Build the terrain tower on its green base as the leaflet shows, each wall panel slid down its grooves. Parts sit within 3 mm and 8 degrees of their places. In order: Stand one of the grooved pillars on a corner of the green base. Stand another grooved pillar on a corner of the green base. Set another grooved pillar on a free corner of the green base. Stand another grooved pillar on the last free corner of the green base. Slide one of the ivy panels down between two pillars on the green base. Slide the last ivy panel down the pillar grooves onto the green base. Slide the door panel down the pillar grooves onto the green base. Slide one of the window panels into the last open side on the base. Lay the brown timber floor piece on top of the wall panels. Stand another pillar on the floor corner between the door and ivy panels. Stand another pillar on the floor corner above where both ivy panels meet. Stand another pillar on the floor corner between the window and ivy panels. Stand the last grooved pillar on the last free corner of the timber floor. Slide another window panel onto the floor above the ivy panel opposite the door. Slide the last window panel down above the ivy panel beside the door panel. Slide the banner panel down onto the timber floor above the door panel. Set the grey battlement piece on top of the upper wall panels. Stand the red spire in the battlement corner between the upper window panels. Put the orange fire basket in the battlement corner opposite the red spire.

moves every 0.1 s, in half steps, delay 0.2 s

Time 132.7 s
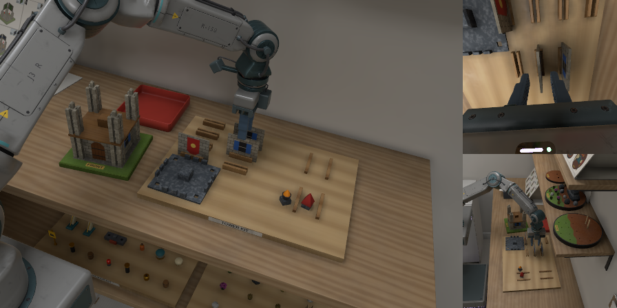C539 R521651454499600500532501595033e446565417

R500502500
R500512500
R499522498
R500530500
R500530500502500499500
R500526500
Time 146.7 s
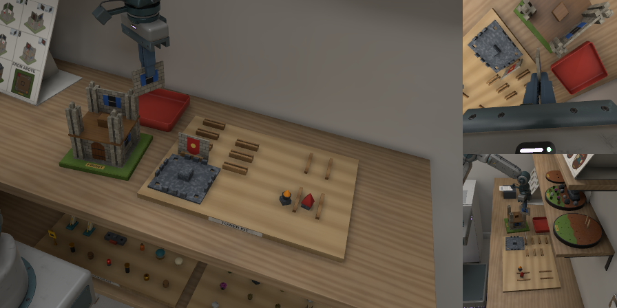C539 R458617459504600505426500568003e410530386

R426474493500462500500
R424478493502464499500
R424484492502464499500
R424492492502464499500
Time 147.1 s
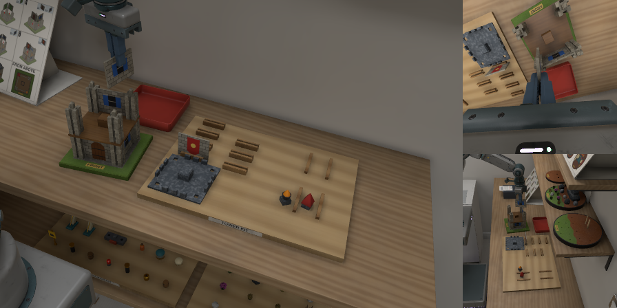C539 R444612458503600506412500548003e408526376

R433508494500466500500
R447534495500474500500
R467546498500484500500
R484546498500492500500
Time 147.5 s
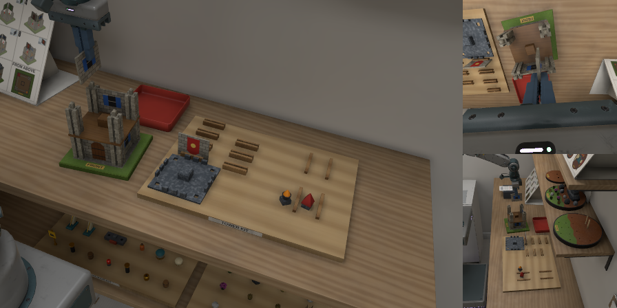C539 R429612456502600508403500525003e407524371

R497530499
R500514500
hold
hold
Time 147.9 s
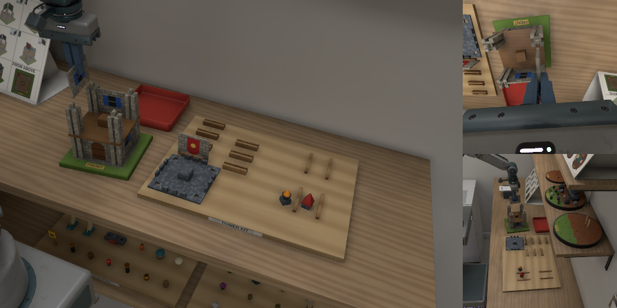C539 R426620456502600508402500519003e406525373

hold
R502508499
R504516499
R502516499
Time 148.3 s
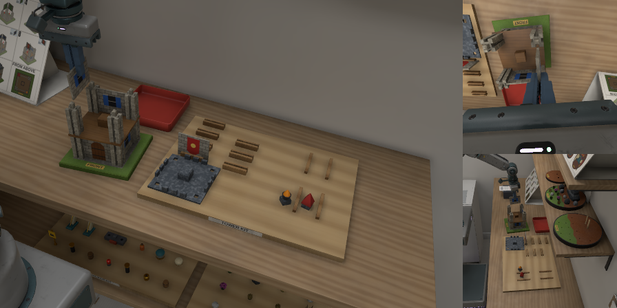C539 R426621456501600508402500520003e406525373

R502512499
R500510500
R499510498
R499508498
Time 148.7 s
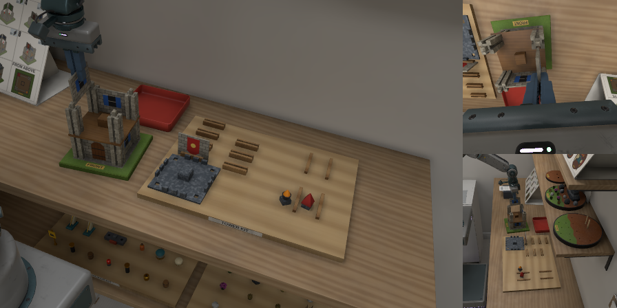C539 R426624455501600508402500520003e406526374

R499508498
R500510500498500501500
R501512502494500502500e488508518
R501516504493500503500
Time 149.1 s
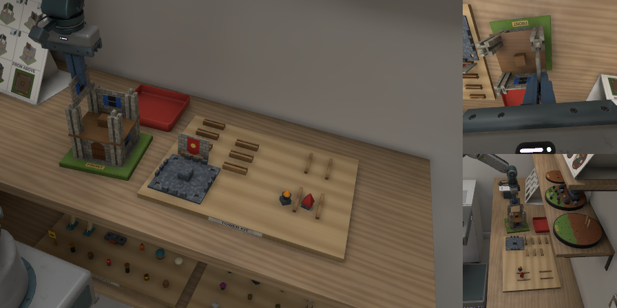C539 R426626455501600508402500520003e406526375

R500520504490500502500
R501526504492500501500
R501534504494500500500
R501540502
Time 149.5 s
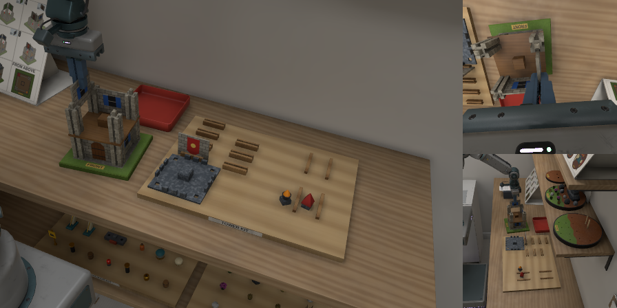C539 R426631456500600501402500520003e403529381

R500540500498500501500
R500534500
R500526500
R500518500
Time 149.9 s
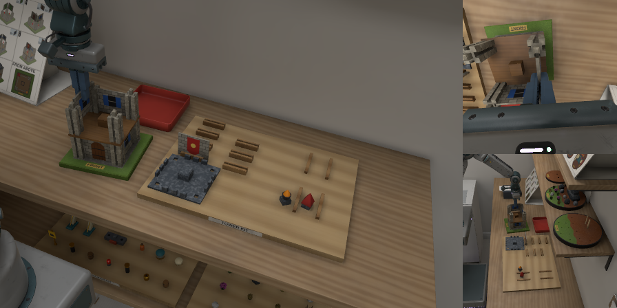C539 R426638456499600499402500520003e402532386

R502510499
hold
hold
hold
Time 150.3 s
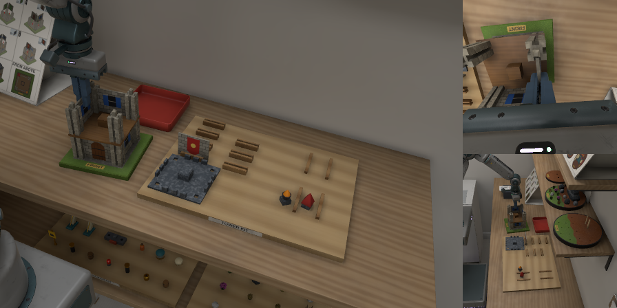C539 R426641456499600500402499520003e402532388

R500500500500500500515
hold
hold
hold
hold
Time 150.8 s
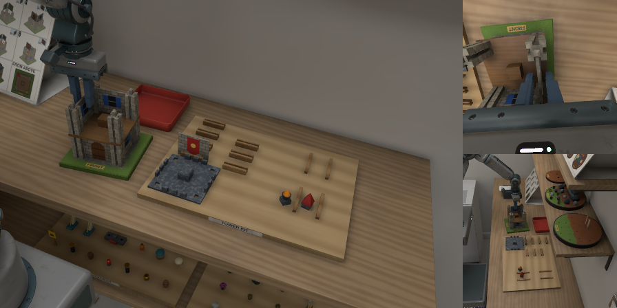C539 R426641456499600500402499520018e402532388

hold
R500484500
R502466499500502500500
R510446498500508500500
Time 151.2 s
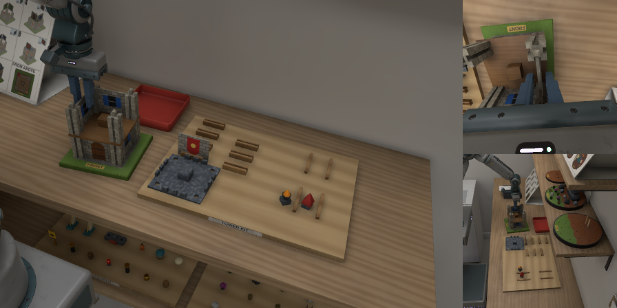C539 R426640456499600500402499520018e403532387

R521436498500516500500
R535448497500526500500
R547466494500534500500
R554484496500540500500
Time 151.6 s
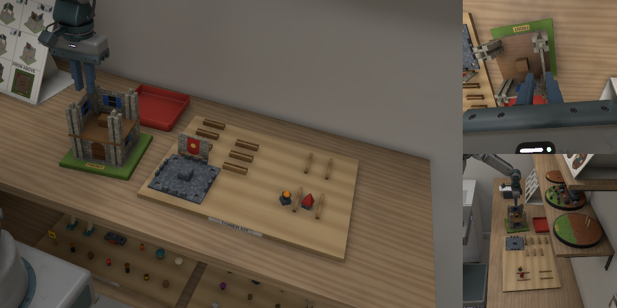C539 R430629456499600500405500530018e405529382

R552492496500540500500
R552498496500540500500
R552500496500540500500e500510517
R552504495500540500500
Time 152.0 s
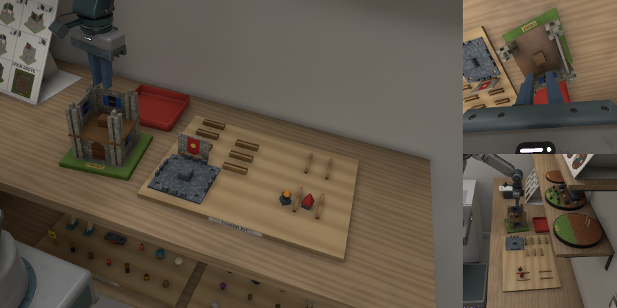C539 R441626455499600500417500556018e407529383

R552504495500538500500
R554506494500538500500
R554506496500540500500
R551506497500540500500
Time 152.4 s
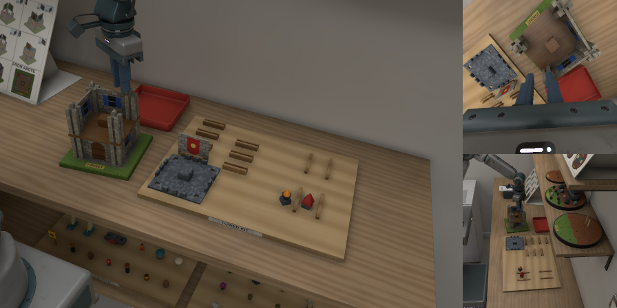C539 R452627454499600500437500577018e408532387

R552506496500538500500
R552506495500538500500
R554506494500540500500
R552506496500540500500
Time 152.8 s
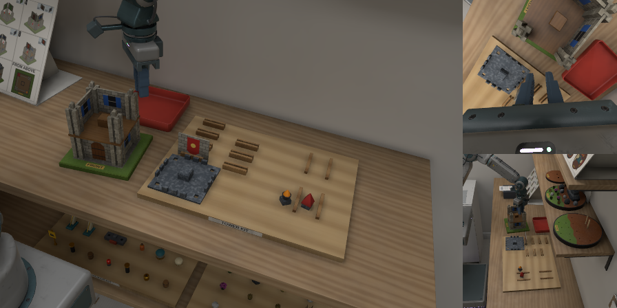C539 R463628453499600500461500592018e410534392

R552508496499540498500
R552510496500538500500
R552510495500538500500
R554514494500540500500e515524533
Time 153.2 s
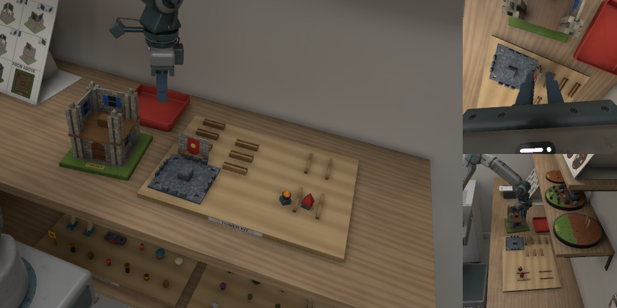C539 R474630452499600500489500599018e414538398

R552520496500540500500
R551530497500538500500
R548540496500536500500
R535562497502526499500
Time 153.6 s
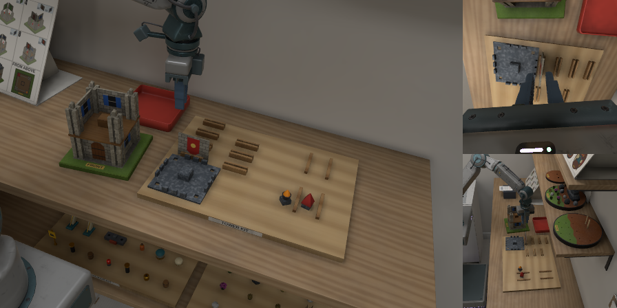C539 R485634451499600500518501598018e418544405

R521578498501516497500
R510568498499508498500
R503546501
R500522500
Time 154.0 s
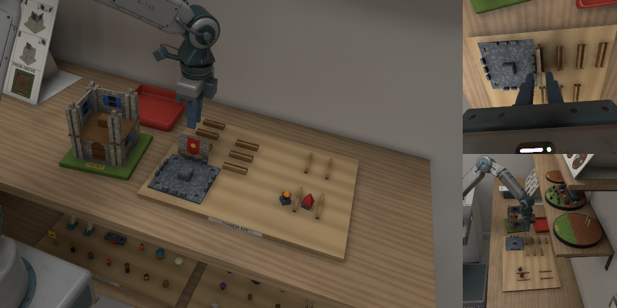C539 R491648451499600500532501595018e422551412

hold
R500500500
hold
R500502500
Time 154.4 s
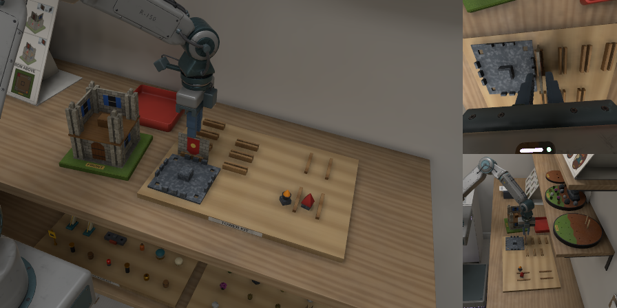C539 R491651451499600500532500595018e423552413

R500512500
R500522500
R500530500
R500532500e501516513
R502526499e500514511
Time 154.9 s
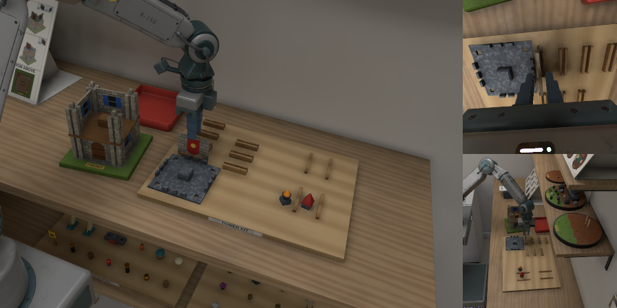C539 R491655451499600500532501595018e423553414

R502516499e500510506
R500508500
hold
hold
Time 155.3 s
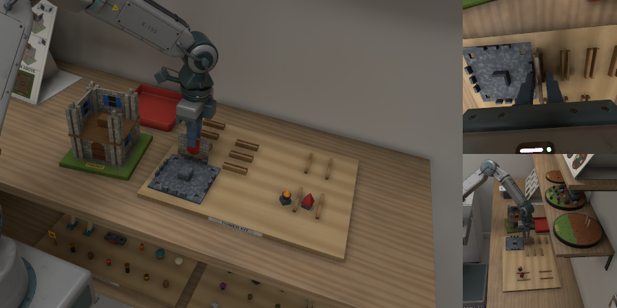C539 R491659451499600500532500595018e424556416

hold
R500500500500500500482
hold
hold
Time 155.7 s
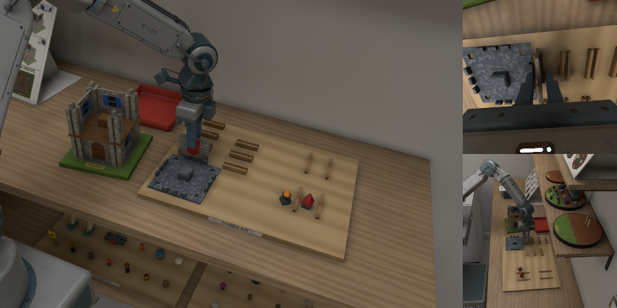C539 R491659451499600500532500595014e424556416

hold
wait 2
R502498499
R502494499
R500486500
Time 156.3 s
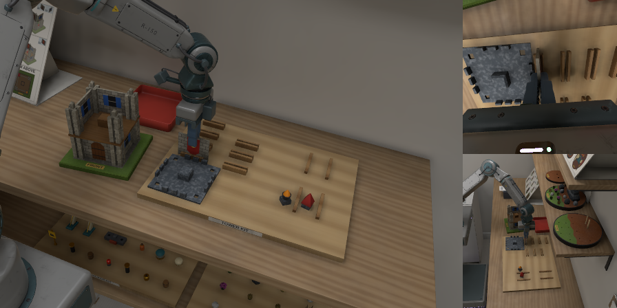C539 R491659451499600500532501595003e424556416

R500464500
R500440500
R499414498
R495400498
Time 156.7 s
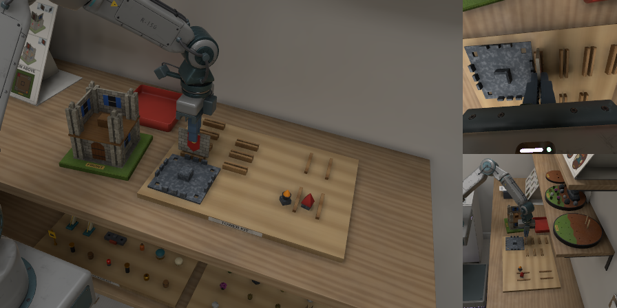C539 R491652451499600500532500595003e423553413

R479400495500498500500
R458408493499498498500e457456457
R434424490499496498500
R415440486499494496500
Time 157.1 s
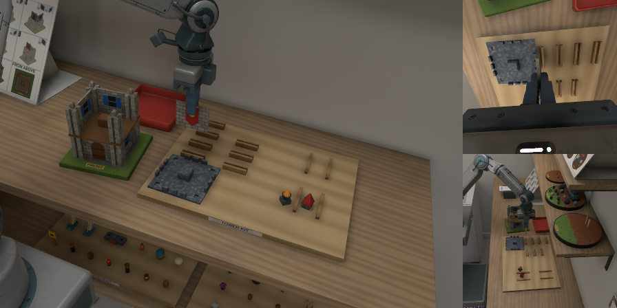C539 R487632450500600500531500595003e417543404

R408454485499492496500
R403460484499492496500
R402464485497492497500
R399468484497494497500e451472431
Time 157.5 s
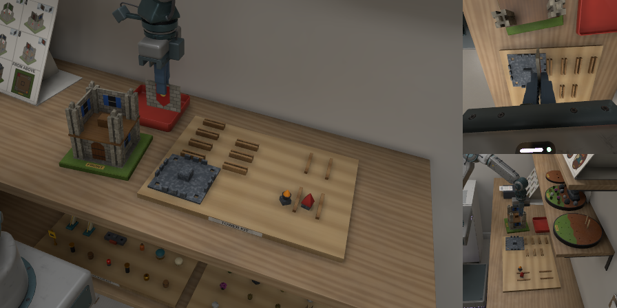C539 R465620447504600500525500597003e405534391

R399472484499494496500e456476432
R399480484499492496500
R407498487499492496500
R421516490499494496500
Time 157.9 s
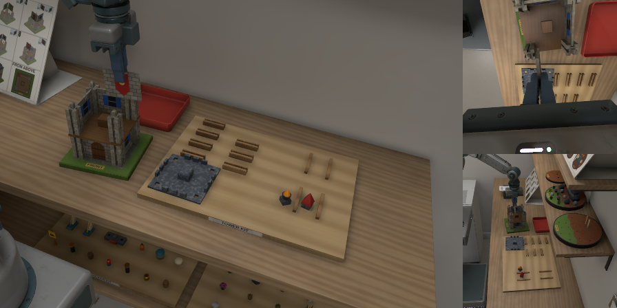C539 R444615444507600499520500598003e395528376

R450528494
R477528496
R496518500
hold
